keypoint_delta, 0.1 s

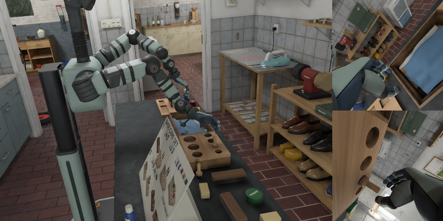R 168 599 1121, 24 46 -86, 96 3 28, 33, tips 12 17 104, 18 61 105, 4 62 105, -10 62 102. L 46 547 1516, -21 98 -3, -97 -21 -15, 36, tips 13 -15 105, 18 -63 105, 4 -64 105, -11 -64 102. Base. Camera 728, -3 39 92, 100 8 0

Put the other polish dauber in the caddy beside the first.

R503478499478515507489514502t500500500i500500500m500500500r500500500 L500499500495500500504502501t500500500i500500500m500500500r500500500 B500500500
